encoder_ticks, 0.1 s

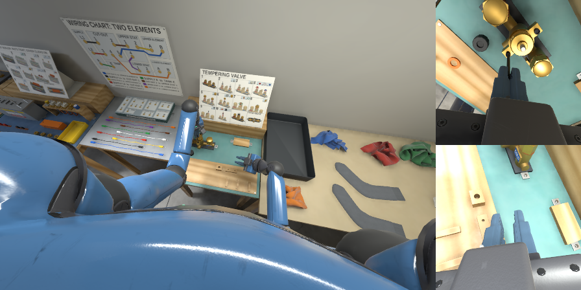R joints -5 -11 108 44 -70 -89, 443 -40 130, 36 69 -63, 93 -17 34, 18. L joints 2 20 91 0 -111 37, 546 228 163, 0 0 -100, 62 -79 0, 4. Torso joints 758. Base. Head 11 60. Camera 96 13 882, 49 9 -87, 19 -98 0
1995,1918,3272,2550,1251,1030,18,2066,2271,3086,2048,786,2465,4,758,0,0,2048,2171,2733

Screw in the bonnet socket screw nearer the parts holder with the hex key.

1995,1918,3272,2550,1251,1030,18,2066,2271,3085,2048,787,2772,0,758,0,0,2048,2170,2733
